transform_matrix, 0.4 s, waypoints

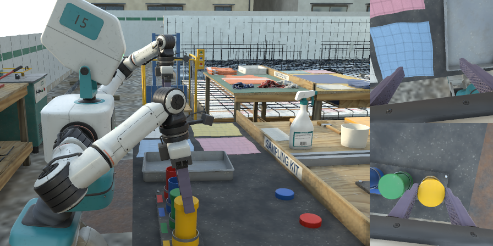R 345 -431 131, 16 0 -99, 1 -100 0, 59. L 348 293 228, 0 0 -100, 0 -100 0, 128. Base. Camera 232 -1326 558, 12 96 -24, 99 -12 0
right matrix: 0.987 0.008 0.164 0.345 0.008 -1.000 0.004 -0.431 0.164 -0.003 -0.987 0.131; gripper: 0.059
left matrix: 1.000 0.001 0.000 0.348 0.001 -1.000 -0.001 0.293 0.000 0.001 -1.000 0.228; gripper: 0.128
base: 0.000 0.000 0.000

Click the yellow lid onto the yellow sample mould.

right matrix: 0.986 0.005 0.165 0.345 0.004 -1.000 0.003 -0.431 0.165 -0.002 -0.986 0.125; gripper: 0.053
